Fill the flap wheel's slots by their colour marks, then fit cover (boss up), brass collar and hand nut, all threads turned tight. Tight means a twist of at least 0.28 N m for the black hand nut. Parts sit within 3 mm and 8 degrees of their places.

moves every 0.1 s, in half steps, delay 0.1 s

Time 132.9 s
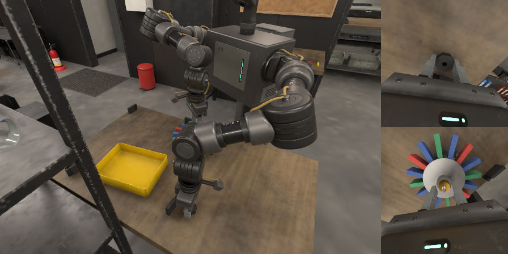C537 R504629423500600500465500594037e465539465 L497659344500600500466500406040e553564340

R456418526 L499424504
R440430534 L500400510e511428509
R423468541 L502388522501498498500e512416514
R418510542500500500540 L504390539e509412520
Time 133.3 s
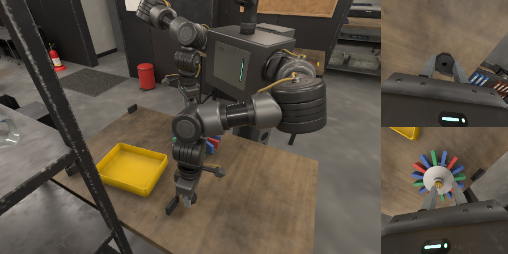C537 R494614428500600500465500594037e461528475 L497642345499600500467499406040e555555340

R419546540500500500540 L504402562500498500500e504414527
R423568536502500501540 L506422582500498500500e499424530
R424572534502500501540 L508450602501498498500e492448527
R425570532500500500540 L511474614501498498500e480470522
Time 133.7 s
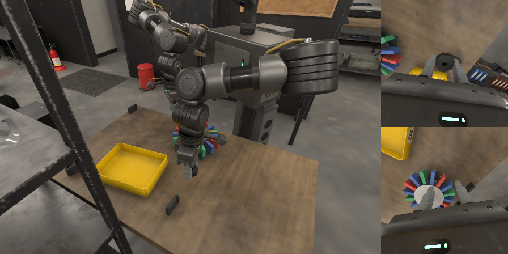C537 R478624436500600500465500594058e450532485 L499624358499600499468499405040e556538345

R420564533500500500540 L511492621501496498500e467484522
R415554532500500500530 L508498622e459488526
R411544531 L508502624e451490532
R416532528 L509500623502498501500e446490539
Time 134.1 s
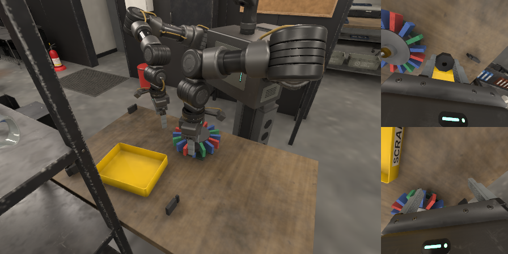C537 R462636442501600501465500594110e440541493 L501622382500600499470499405040e551533350

R433520523 L510500626e440488546
R455508515 L509500623503498500500e436486554
R477502507 L510502618501498498500
L509500610501498498500
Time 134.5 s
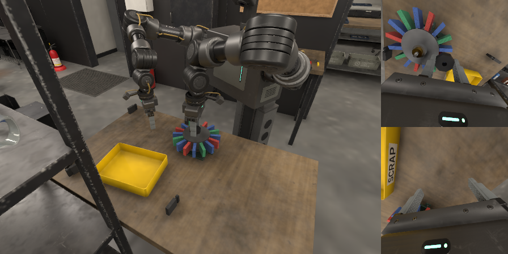C537 R449640446501600500465500594110e436545500 L503622406500600499471499404040e539530359

R500500500 L508502589
L506500563503498500500
L502500532
L501500511
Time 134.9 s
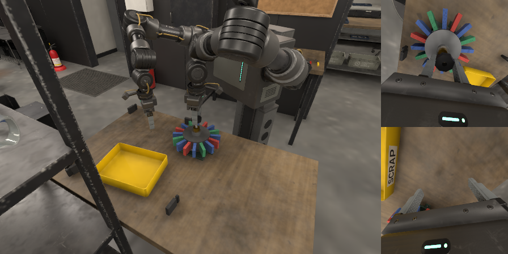C537 R449640447501600500465500594110e436545501 L504622422500600500473500404040e528528371

hold
hold
hold
L500508500
L501516498
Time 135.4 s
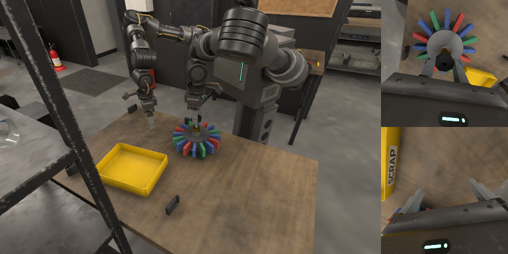C537 R449640446500600500465500594110e436545500 L504622423500600500473500404040e528528371

L501520498
L501518498
L500518500
L500516500
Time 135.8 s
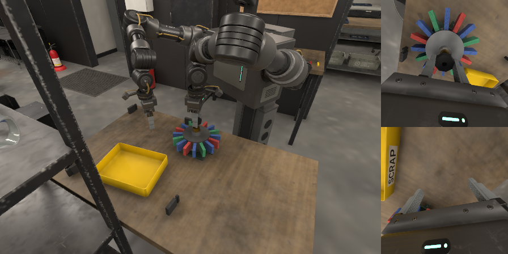C537 R449640446500600500465500594110e436545500 L504626423500600500473500404040e526531371

L500514500
L500510500
L500504500499508502500
L500504500499520502500
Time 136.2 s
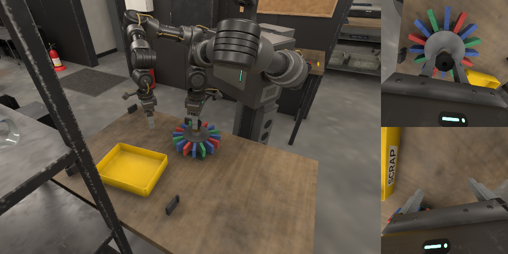C537 R449640446500600500465500594110e436545500 L504629423500600500473500404040e525533371

L500504500499544502500
L500504500499570502500e500496503
L500504500500592500500
L500504500500606500500
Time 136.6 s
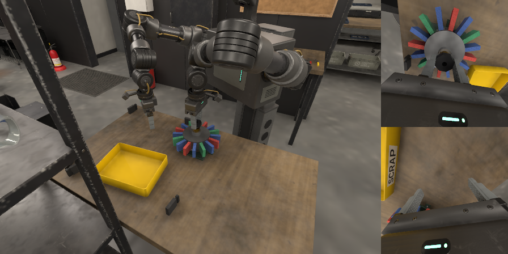C537 R449640446500600500465500594110e436545500 L504629423500600500447500415040e525533371

L500504500500614500500
L500504500500614500500e499498502
L500504500500616500500
L500504500500616500500
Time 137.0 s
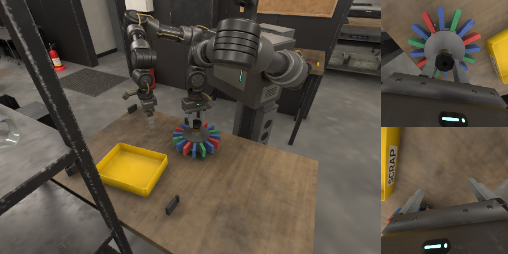C537 R449640446500600500465500594110e436545501 L504629423500600500404500474040e525533371

L500504500502616501500e500500500
L500504500502616501500
L500504500500616500500
L500504500500616500500
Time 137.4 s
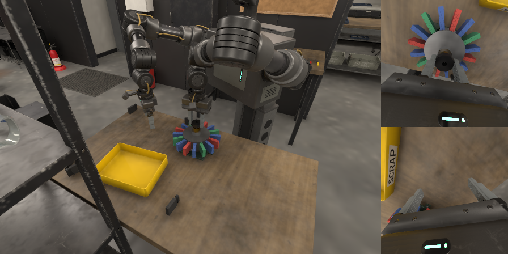C537 R449640446500600500465500594110e436545500 L504629423500600500414500550040e525532371

L500504500500616500500e500500500
L500504500500616500500
L500504500500614500500
L500504500500616500500e500500500
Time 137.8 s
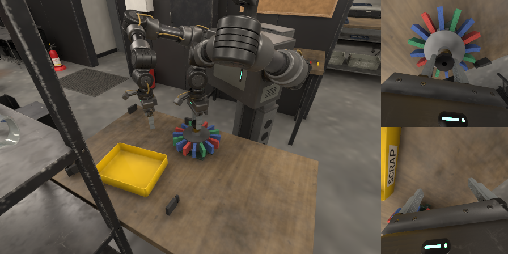C537 R449640446500600500465500594110e436545500 L504629423500600500475500597040e525532372

L500504500500616500500
L500504500500618500500
L500504500500616500500e499500502
L500504500500616500500
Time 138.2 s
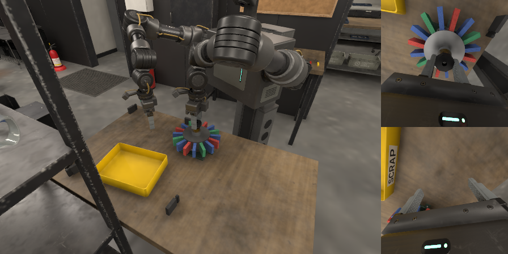C537 R449640446500600500465500594110e436545500 L504629423500600500551500586040e525532371

L500504500500616500500
L500504500500616500500
L500504500500616500500e499498504
L500504500500614500500
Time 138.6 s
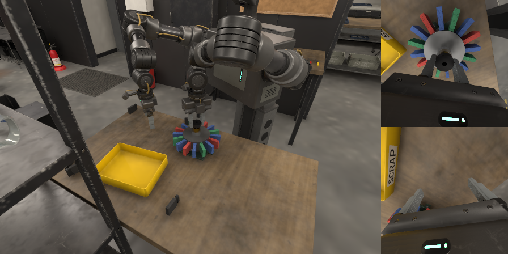C537 R449640446500600500465500594110e436545500 L504629422500600500597500523040e525532371

L500504500500616500500
L500504500500616500500
L500504500500614500500e498498506
L500504500500612500500
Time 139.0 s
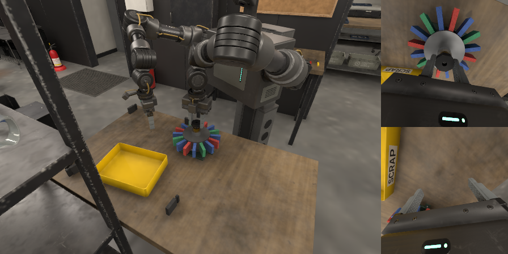C537 R449640446500600500465500594110e436545500 L504629423500600500585500447040e525532371

L500504500500594500500
L500504500500568500500
L500504500500538500500
hold
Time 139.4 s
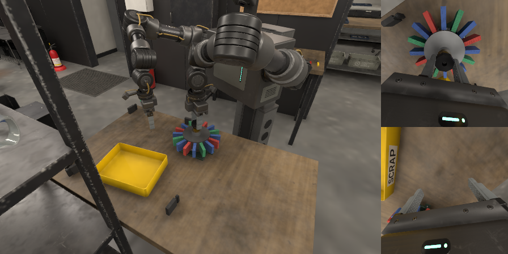C537 R449640446500600500465500594110e436545500 L504629423500600500537500407040e525531372

hold
hold
L500504500500502500514
hold
hold
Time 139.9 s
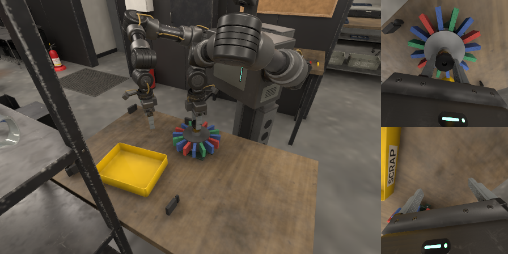C537 R449640446500600500465500594110e436545500 L504629423500600500530500405040e525531372

hold
hold
hold
L502498501500484500500
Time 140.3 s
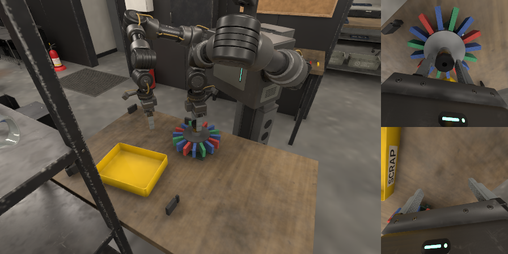C537 R449640446500600500465500594110e436545501 L504629422500600500530500405054e525532372

L500496500500458500500
L500496500500428500500
L500496500500402500500e502494504
L500496500500386500500
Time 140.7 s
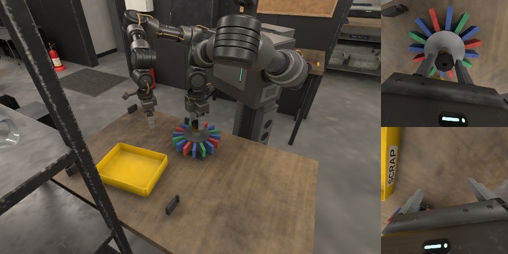C537 R449640446500600500465500594110e436545501 L504629423500600500561500421054e525532372

L500498500500380500500
L500500500500380500500
L500500500500378500500e499500502
L500500500500378500500
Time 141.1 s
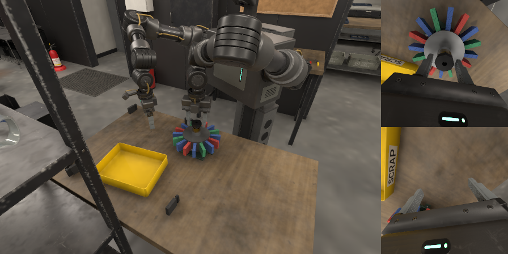C537 R449640446500600500465500594110e436545500 L504629423500600500600500490054e525532371

L502500501500380500500
L502500501500382500500e500500500
L500500500500380500500
L500500500500380500500
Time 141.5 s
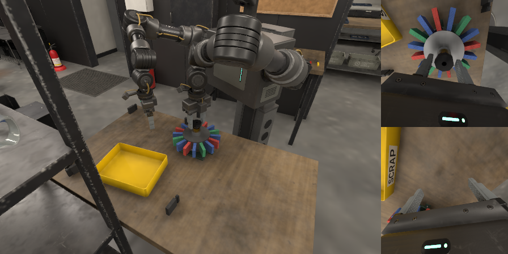C537 R449640446500600500465500594110e436545500 L504629423500600500574500568054e525532371

L500500500500380500500
L500500500500380500500e502498501
L500500500500380500500
L500500500500380500500
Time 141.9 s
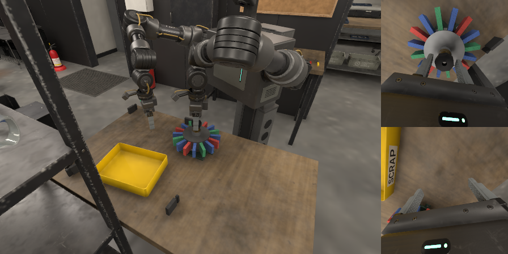C537 R449640446500600500465500594110e436545500 L504629423500600500500500600054e525532371

L500498500500378500500
L500500500500378500500e499498502
L500500500500378500500
L502500501500380500500
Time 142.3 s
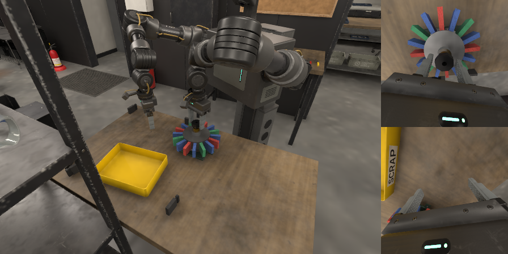C537 R449640446500600500465500594110e436545501 L504629422500600500425500566054e525532371

L502500501500380500500
L500500500500380500500e500496503
L500500500500382500500
L500500500500380500500
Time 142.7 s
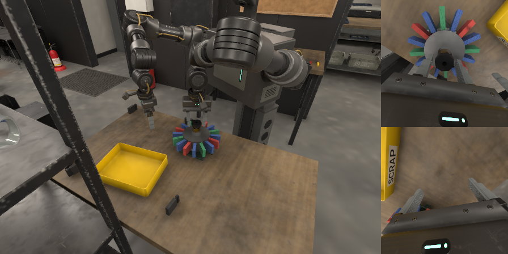C537 R449640446500600500465500594110e436545500 L504629423500600500401500490054e525533371

L500500500500380500500
L500500500500392500500
L500500500500414500500e500498500
L500500500500442500460
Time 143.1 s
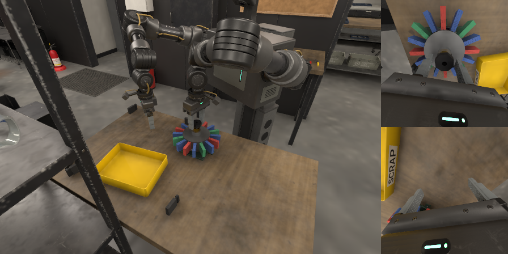C537 R449640446500600500465500594110e436545500 L504629423500600499437499423054e525533371

L500498500500470500460
L502498501500488500460
L500500500500496500460
L500500500500498500490
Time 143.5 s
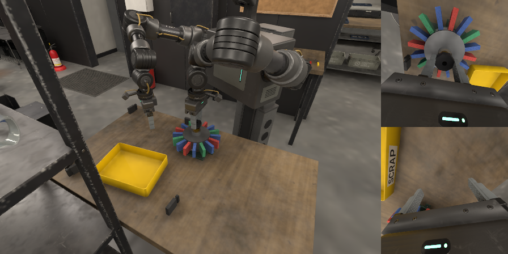C537 R449640446500600500465500594110e436545500 L504629423500600499454499411040e525533371

L500500500500500500490
L500500500500500500490
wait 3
L500500500500528500500
L500500500500558500500
